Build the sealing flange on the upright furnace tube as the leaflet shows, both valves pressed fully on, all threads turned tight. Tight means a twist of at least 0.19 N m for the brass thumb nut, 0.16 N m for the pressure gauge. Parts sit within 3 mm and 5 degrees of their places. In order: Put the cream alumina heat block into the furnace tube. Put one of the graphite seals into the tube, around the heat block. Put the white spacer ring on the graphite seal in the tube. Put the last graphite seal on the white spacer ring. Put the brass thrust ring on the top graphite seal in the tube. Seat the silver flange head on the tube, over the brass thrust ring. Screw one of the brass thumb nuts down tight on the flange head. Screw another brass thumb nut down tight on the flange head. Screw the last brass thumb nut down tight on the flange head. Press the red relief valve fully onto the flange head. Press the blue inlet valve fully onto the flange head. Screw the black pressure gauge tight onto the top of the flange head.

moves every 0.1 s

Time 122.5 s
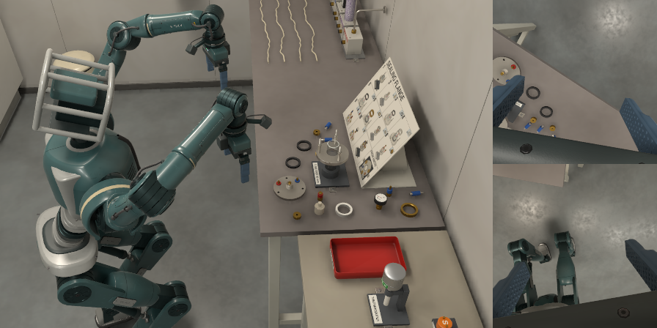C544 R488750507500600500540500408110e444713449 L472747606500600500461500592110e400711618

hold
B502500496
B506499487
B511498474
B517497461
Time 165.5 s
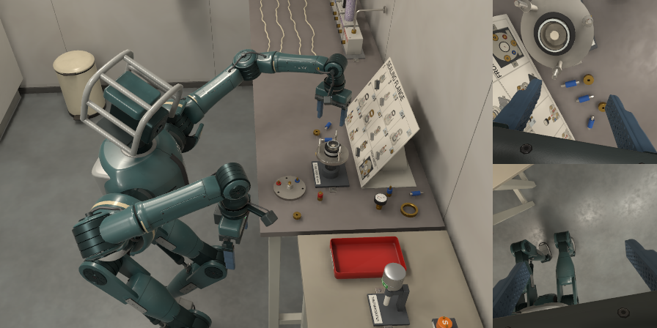C544 R490750439500600500476500403110e419713420 L566787603500600500417500556074e496745625

L495497553
L496498542
L497498531
L498498517
hold
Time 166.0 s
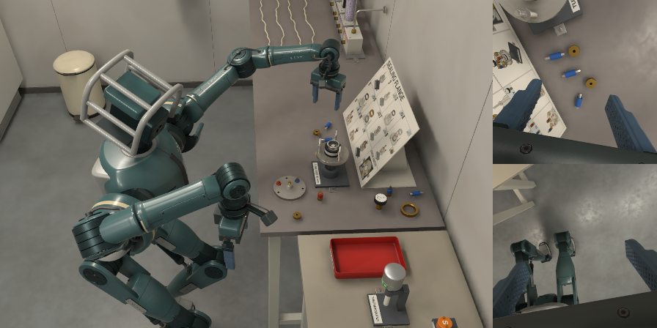C544 R490750439500600500476500403110e419713420 L564786620500600500417500556074e492747632

hold
hold
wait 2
L501501499
hold
L500500499
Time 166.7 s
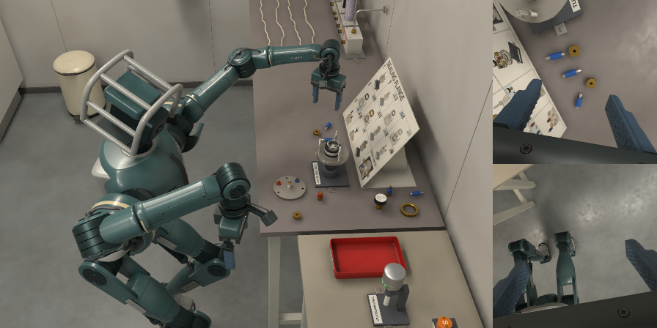C544 R490750439500600500476500403110e419713420 L564786620500600500417500556074e492747632

hold
hold
hold
B504498492
B511494479
B519489464
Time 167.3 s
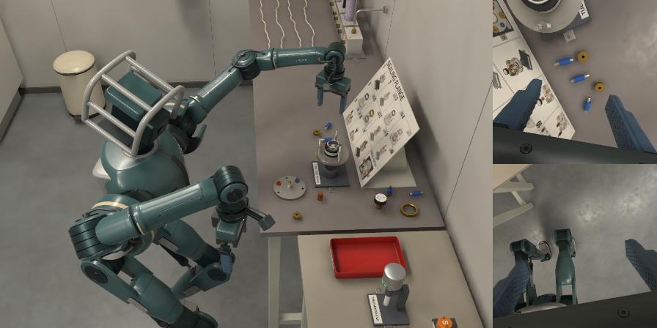C544 R489750435500600499473500404110e418713418 L570786612500600500419500559074e496747629

B526484450
B531481439
B535478431
B537476427
B537476426
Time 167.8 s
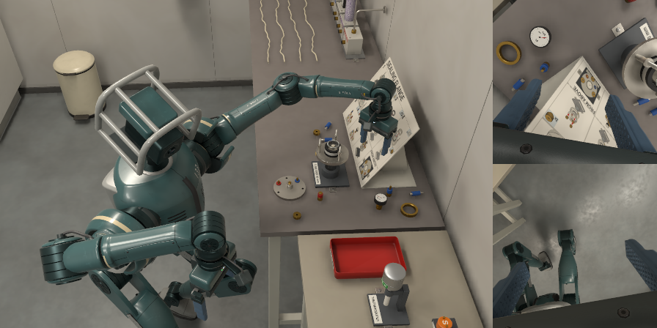C544 R478750403500600500451500413110e406714405 L598786556500600500436500577074e528747593

B536477427
B533479434
L500500501500500500500 B529482443
B523485454
B516490467
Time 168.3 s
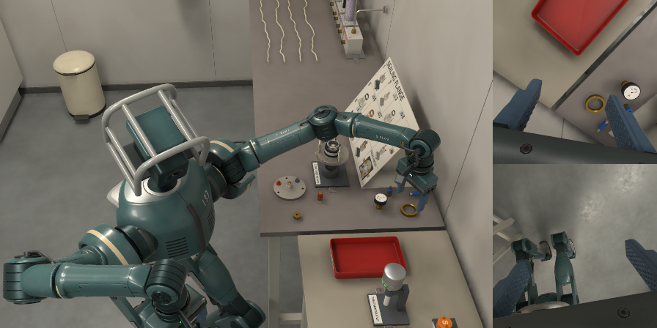C544 R461750378500600500433500426110e390714395 L612786501500600501454500589074e553747549

B509494481
hold
hold
hold
hold
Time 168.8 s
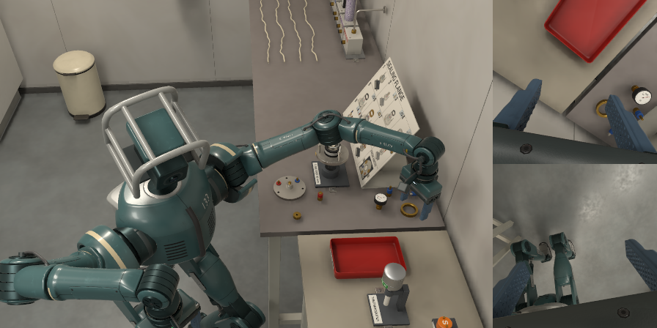C544 R459750376500600500432500427110e388713394 L612786497500600500455500589074e555747543

hold
hold
hold
L504509508
L509519517
L513529529
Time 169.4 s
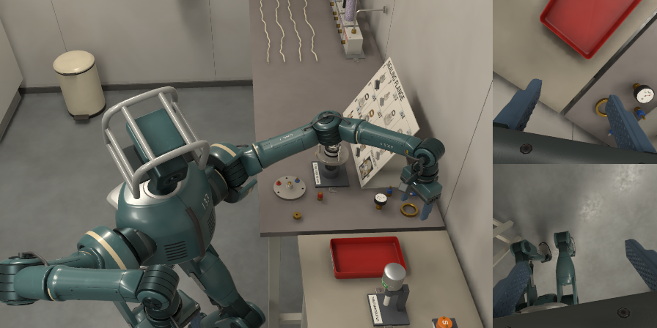C544 R459750376500600500432500427110e388713394 L614790500500600500455500589074e555749545

L514533536
L514536540
L514536541
L514535541
L514535542
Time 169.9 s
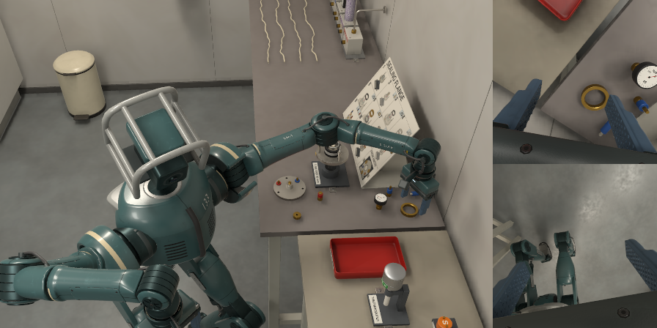C544 R459750376500600500432500427110e388713394 L622810522500600500455500589074e554758554

L513536540
L513536538
L510531529
L507524519
L503513509
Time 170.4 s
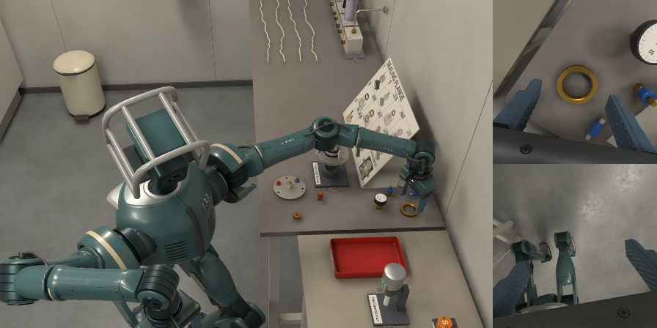C544 R459750376500600500432500427110e388713394 L627826538500600500455500589074e554765556

hold
L500500500
hold
L500502500
L501511501
L502521502
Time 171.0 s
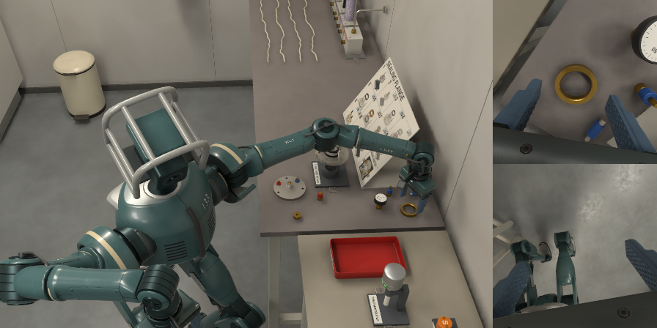C544 R459750376500600500432500427110e388713394 L627828538500600500455500589074e555766556

L502525502
L501522501
L500513500
hold
hold
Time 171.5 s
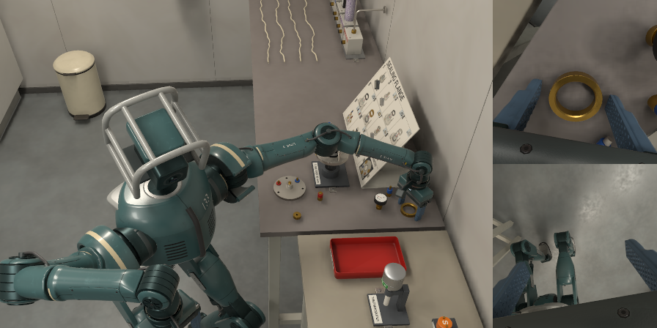C544 R459750376500600500432500427110e388713394 L628837539500600500455500589074e555769555

L500499501500500500460
L500500501500500500460
L500500500500500500460
L500500500500500500460
L500500500500500500460
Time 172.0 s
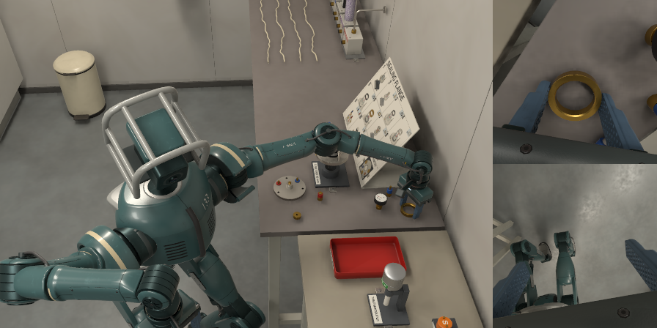C544 R459750376500600500432500427110e388713394 L628837539500600500455500590055e555769555

L500500500500500500490
L500500500500500500490
L500500500500500500490
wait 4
L500490500500498500500
L500480500500495500500
L500469499500490500500e499486501
L500465499500486500500
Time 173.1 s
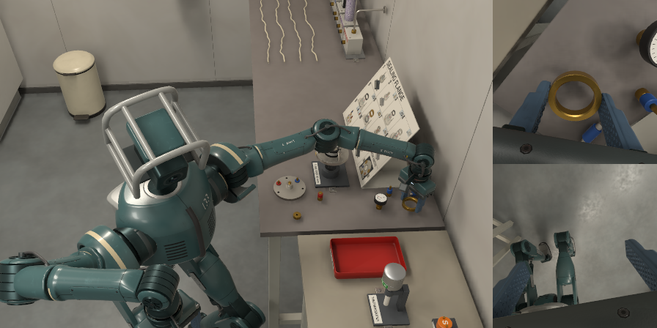C544 R459750376500600500432500427110e388713394 L628827539500600500446500584055e555766556

L500469499500490500500
L499477501
L500488501
L500495500
hold
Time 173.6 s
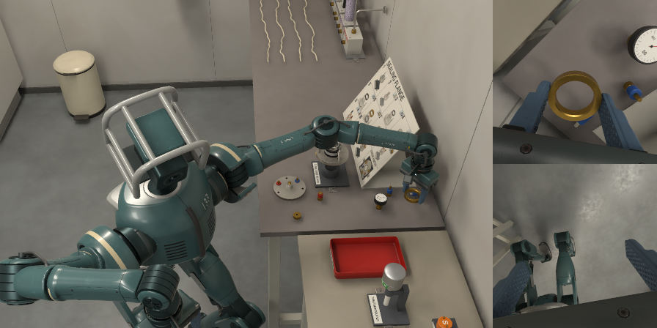C544 R459750376500600500432500427110e388713394 L628819539500600500441500581055e554762556

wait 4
L500500501
hold
hold
hold
R500499500 L500499500
R500495500e500495500 L500495500e500494499
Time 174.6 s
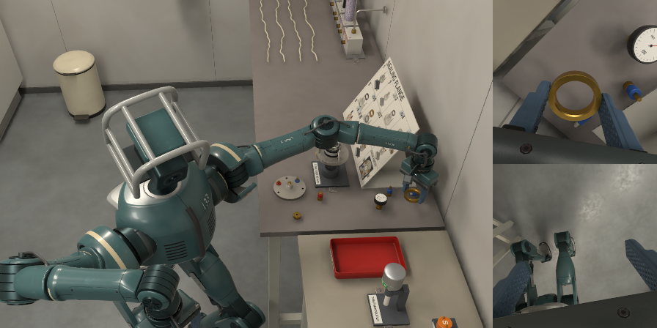C544 R459750376500600500432500427110e388713394 L628819539500600500441500581055e554762556

R500489500e500489500 L500488500e500488499
R500483500e500483500 L500482499e500482499
R500478500e500480500 L500478500e500479500
R500473500e501477501 L500473500e500477499
R500474500e501477501 L500473500e500477500
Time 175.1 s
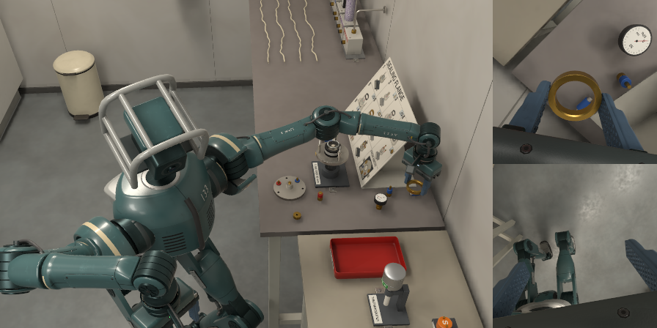C544 R459740376500600500432500427110e388705394 L628809539500600500441500581055e554753556

R499477500e500478501 L500477500e500478500
R500479500e500479500 L500479500e500479500
R500481500e499480500 L500480500e500480500
R500481500e500480500 L500480500e500480500
R499481500e499480500 L500481500e500480500
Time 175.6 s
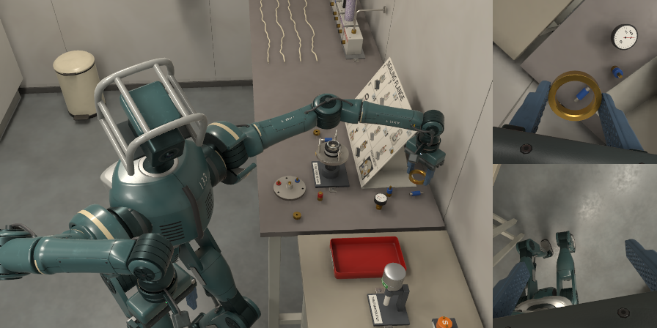C544 R459728376500600500432500427110e388693394 L628797539500600500441500581055e554742556

R500479500e500479500 L500479500e500479500
R500479500e500479500 L500478500e500479500
R500478500e500479500 L500478500e500479500
R500479500e500479500 L500479500e500479500
R500480500e500480500 L500480500e500479500
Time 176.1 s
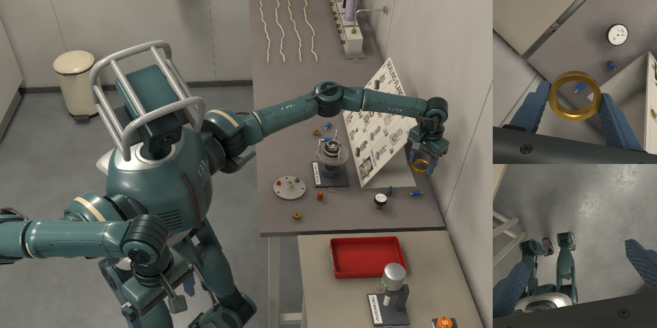C544 R459718376500600500432500427110e388682394 L628787539500600500441500581055e554731556

R500482500e500480499 L500480500e500480500
R500480500e500479500 L500479500e500479500
R500479500e500479500 L499479500e500479500
R500479500e500479500 L500479500e500479500
R499483500e499480499 L500483500e500481500
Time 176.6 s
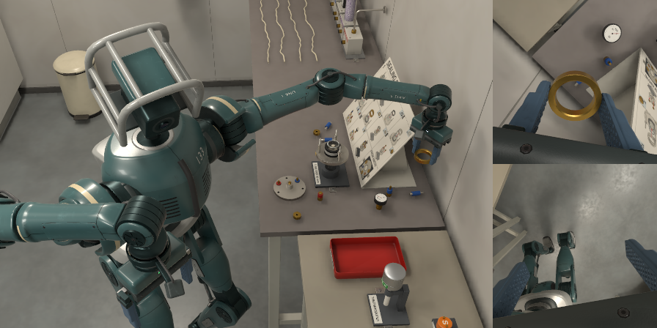C544 R459706376500600500432500427110e388671394 L628775539500600500441500581055e554720556

R499489500e498484498 L500488500e500484500
R500494500e499491499
hold
L500499500
hold
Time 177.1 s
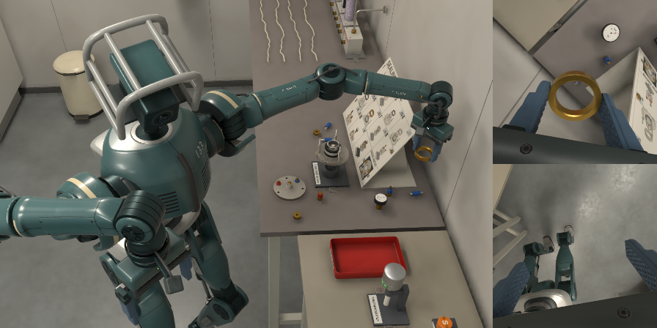C544 R459704376500600500432500427110e388667394 L628773539500600500441500581055e554716556

hold
hold
R500500500 B495501500
B485504500
B473507500
B462510499
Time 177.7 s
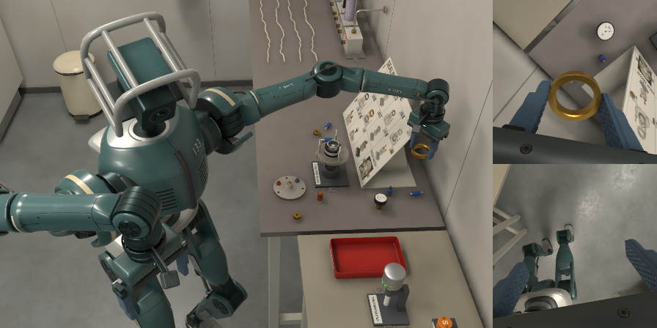C544 R456704380500600500432500427110e385667398 L625773543500600501441500581055e551716561

B452513499
B444515499
B439516499
B436517499
B435517499
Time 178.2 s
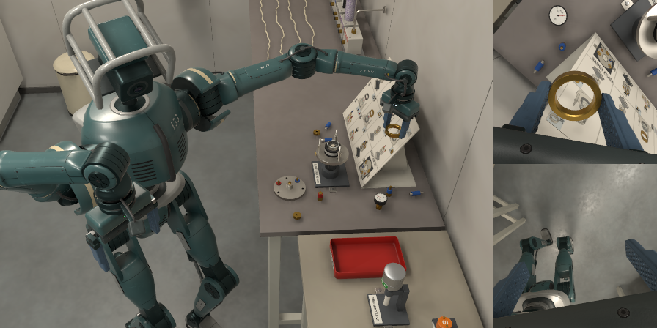C544 R439704407500600500431500427110e368667424 L609773569500600500442500581055e535716586

B437516499
B442515499
B450513499
B458511499
B470508499
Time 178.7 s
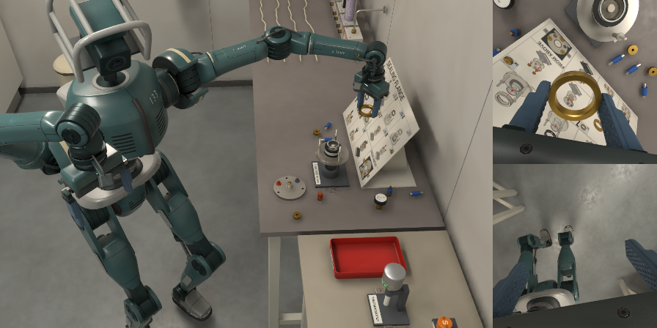C544 R423704432500600499431500427110e351667450 L593773594500600500442500581055e519716611

B482505500
B493502500
hold
hold
hold
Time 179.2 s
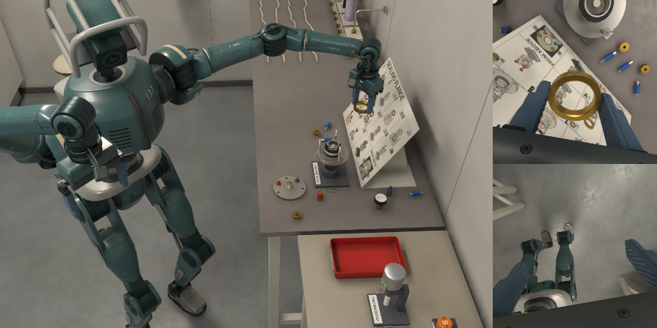C544 R421704436500600500431500427110e349667454 L591773597500600500442500581055e517716615

hold
hold
hold
L498500499500499500500
L490503496500495500500
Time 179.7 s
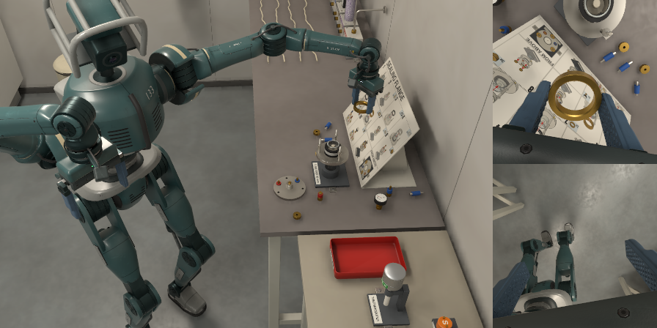C544 R420704436500600500431500427110e349667454 L590773597500600500442500581055e517716615

L481508492500489500500
L471514485500480500500
L465518479500475500500
L463520477500481501500
L466521478499490501500
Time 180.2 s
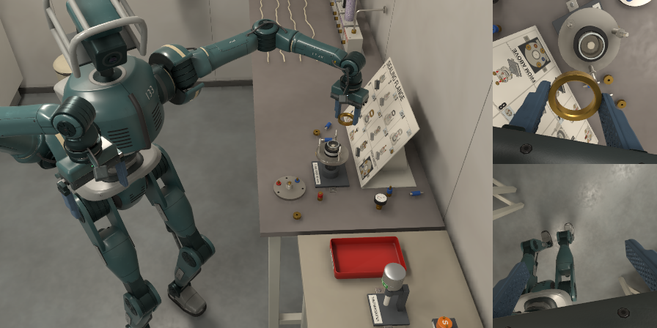C544 R420704436500600500431500427110e349667454 L575781589500600501420500559055e511719628

L474520483499496500500
L483518490
L492510496
L498503498
hold
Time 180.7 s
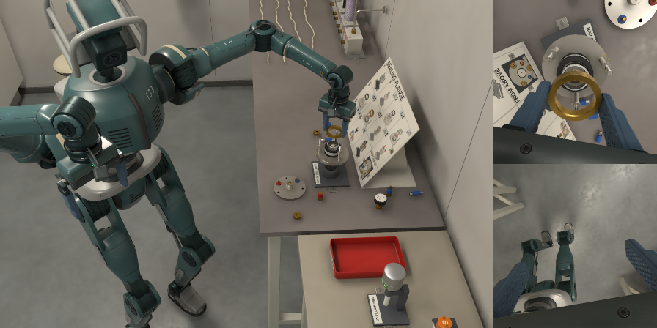C544 R420704436500600500431500427110e349667454 L567788584500600500417500556055e509721631

hold
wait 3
L501499499
hold
hold
hold
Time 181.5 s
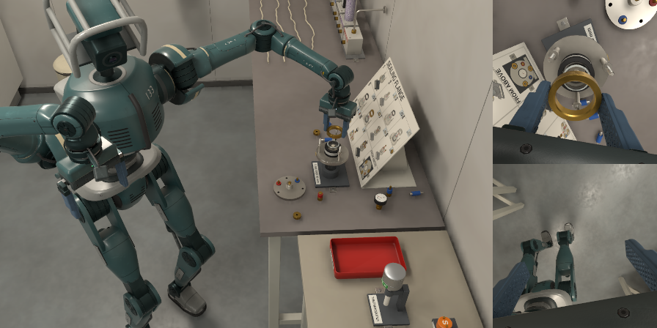C544 R420704436500600500431500427110e349667454 L568788584500600500417500557055e509721630

L499512501
L499523501
L499525501
L500521500500500500500
L500515500
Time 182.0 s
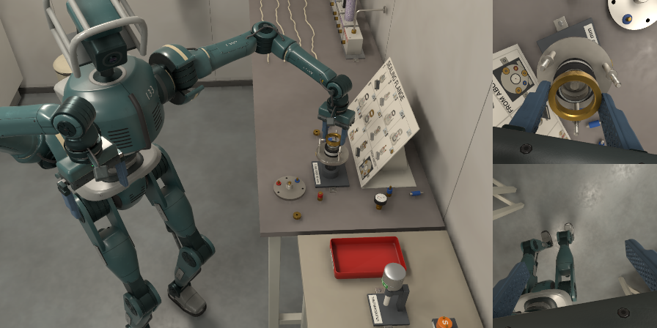C544 R420704436500600500431500427110e349667454 L567797584500600500418500557055e510723629

L500511500
L500509500
L500509500
L500506500
L500502500
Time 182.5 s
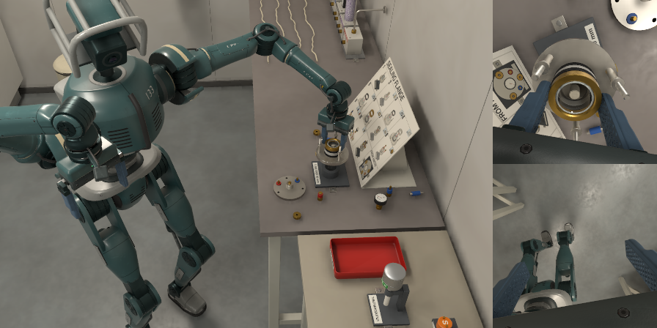C544 R420704436500600500431500427110e349667454 L567802584500600500417500556055e511723628

hold
hold
L500501500500500500510
hold
hold
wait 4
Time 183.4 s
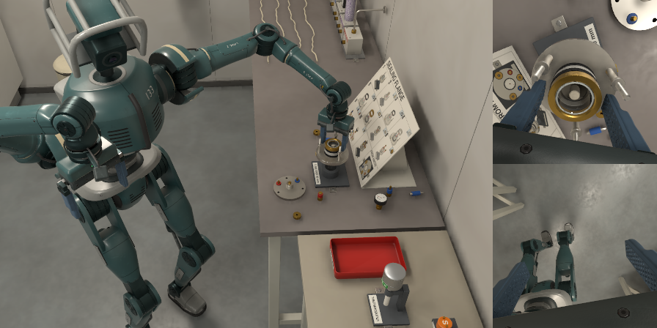C544 R420704436500600500431500427110e349667454 L567802584500600500417500556065e511723628

L500488500
L500476500
L499470499
L496474498500502500500
L485480492500507500500
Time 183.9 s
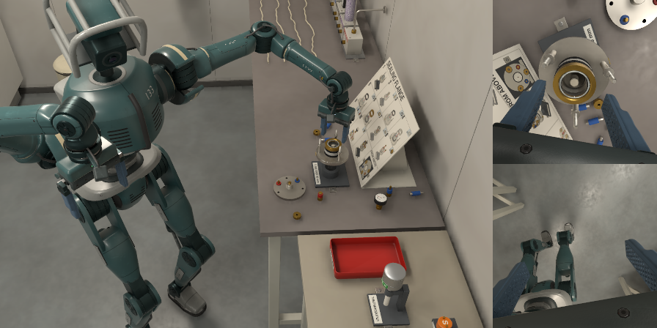C544 R420704436500600500431500427110e349667454 L566792584500600500418500557065e509722631

L473487485500512500474
L462496480500516500500
L457505477500518500500
L459519480501514501500
L464530484500507501500
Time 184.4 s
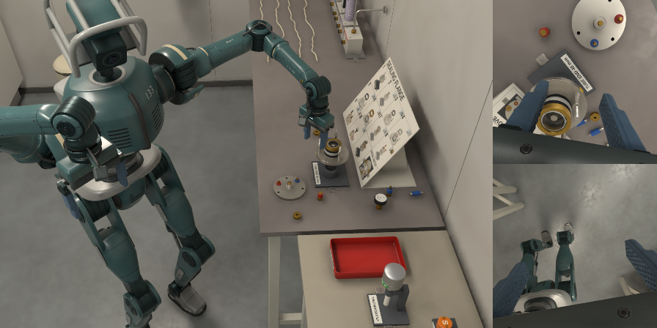C544 R420704436500600500431500427110e349667454 L548792574501600500436500576055e506724635

L467539487500503501500
L470542488
L473544490
L476544491
L484538494
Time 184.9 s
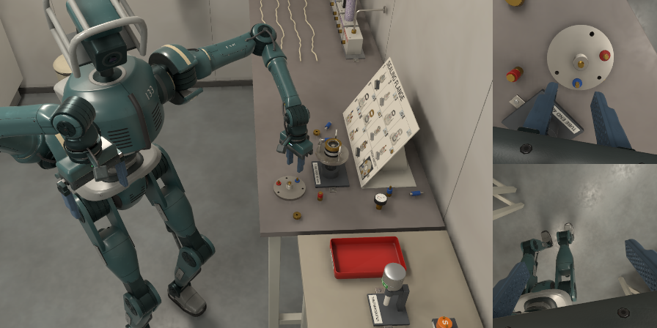C544 R420704436500600500431500427110e349667454 L533814568500600501438499578039e509726631

L491528496
L497515498
hold
hold
L500500501
L500501500
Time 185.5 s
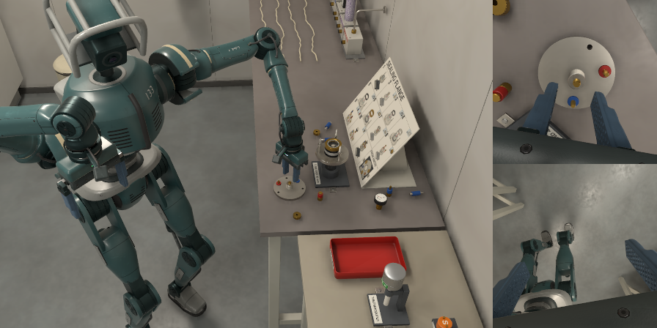C544 R420704436500600500431500427110e349667454 L530821567500600500438499578039e511727628

L499508501
L498515501500500499500
L498520501
L499521500
L500519500
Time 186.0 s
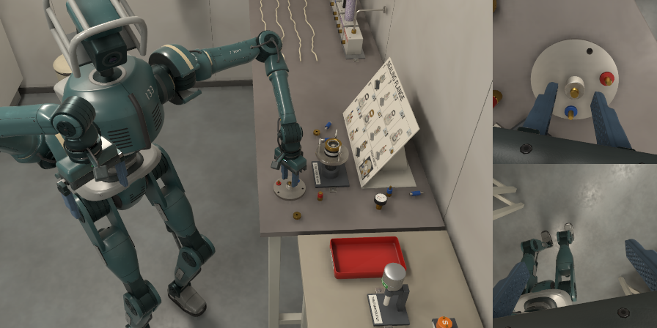C544 R420704436500600500431500427110e349667454 L529829568500600500438500578039e512729625

L500515500
L500509500
hold
hold
L500500500500500500461
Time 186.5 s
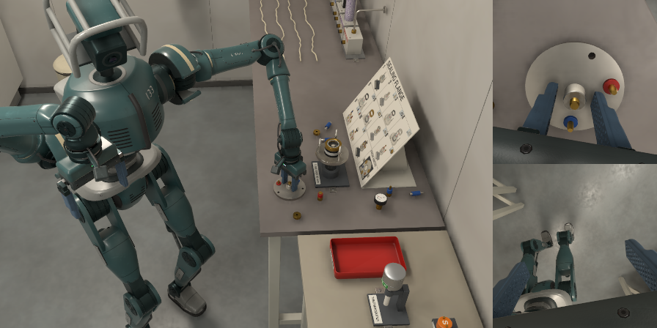C544 R420704436500600500431500427110e349667454 L529833567500600500438500578039e514730623

hold
hold
hold
hold
hold
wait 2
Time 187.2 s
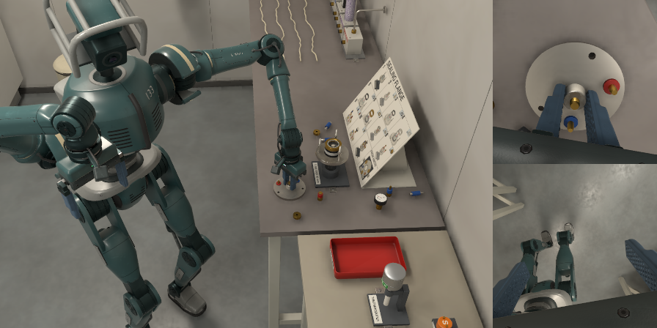C544 R420704436500600500431500427110e349667454 L529833567500600500438500578023e514730623

L500487500500496500500
L500473501500491500500
L501457499499481500500
L501446499499471500500
L502444499499466500500
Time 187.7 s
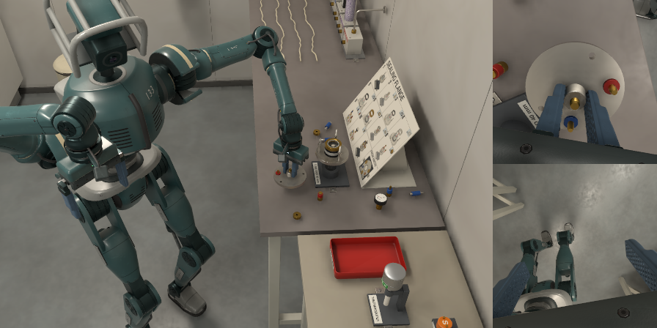C544 R420704436500600500431500427110e349667454 L530815568500600500416500554023e509727631

L502447499500464500500
L503452500500464500500
L506452500500464499500
L511454501500464499500
L518457501499464500500
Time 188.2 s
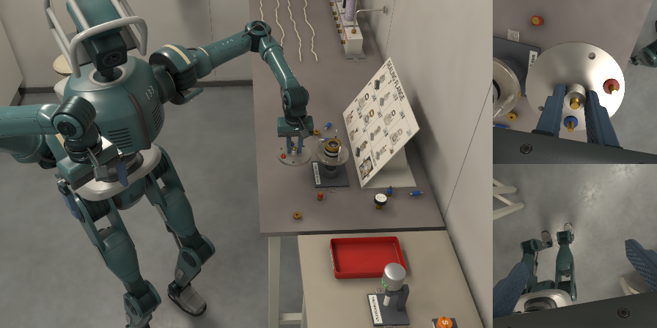C544 R420704436500600500431500427110e349667454 L533791568500600500400500491023e505725637

L530465504499466500500
L538475506500469500500
L534488505500477500500
L523498503500486499500
L510501501500494499500
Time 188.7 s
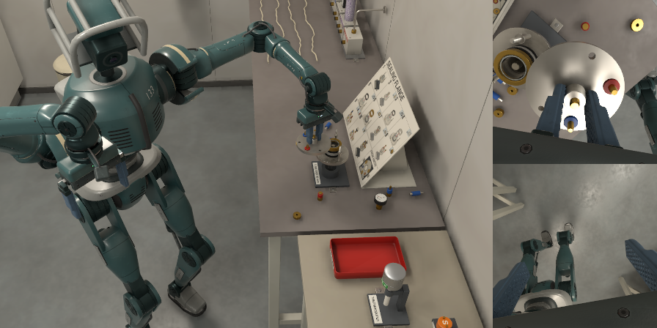C544 R421704436500600500431500427110e349667454 L549784571500600500413500450023e507724633

L502499500
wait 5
L499497500
hold
hold
hold
L511497508
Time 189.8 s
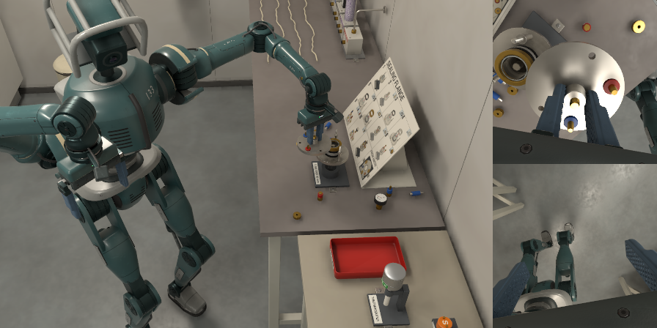C544 R421704436500600500431500427110e349667454 L549785570500600500413500450023e507724633

L523497517
L534497526
L538498529
L532502523
L520505514501500500500
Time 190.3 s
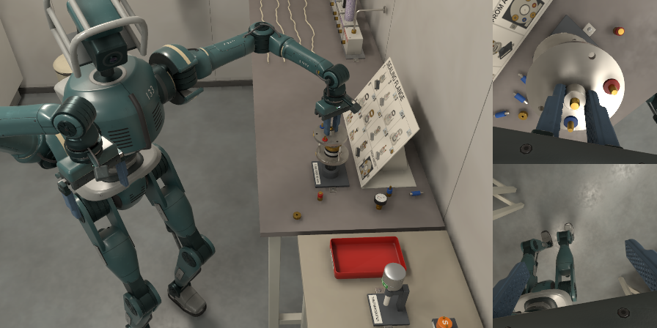C544 R421704436500600500431500427110e349667454 L565785582500600500413500450023e508724632

L509503506
L502500502
hold
hold
L499500500
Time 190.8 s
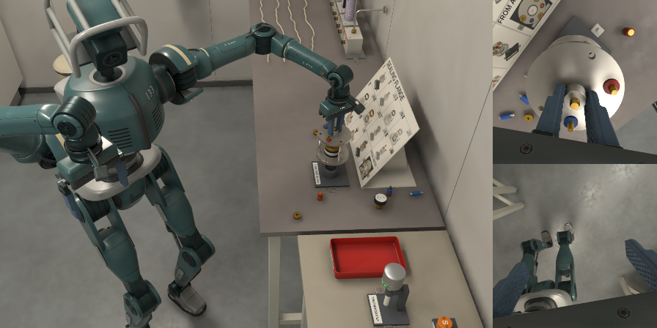C544 R421704436500600500431500427110e349667454 L567787584500600501413500450023e509724631

L499504500
L500507500499500500500
L500507500
L499508500
L499509500e501498498
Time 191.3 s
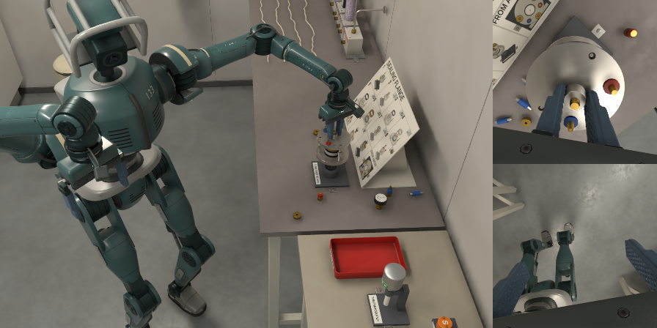C544 R421704436500600500431500427110e349667454 L567791584500600500413500450023e509725631

L500509500e502498497
Re499500499 L500508500e502499498
L499504500
hold
hold
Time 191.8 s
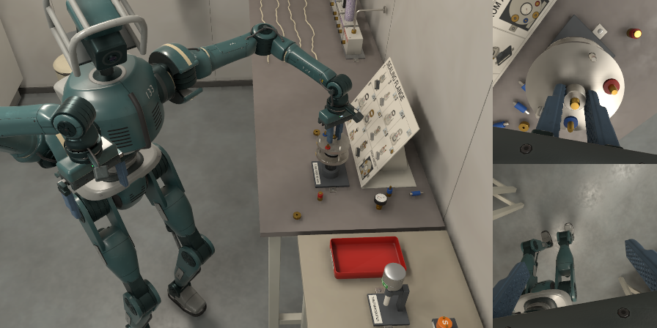C544 R420704436500600500431500427110e349667454 L567796584500600500413500450023e510724630

L500501500500500500513
hold
hold
hold
hold
L499500500
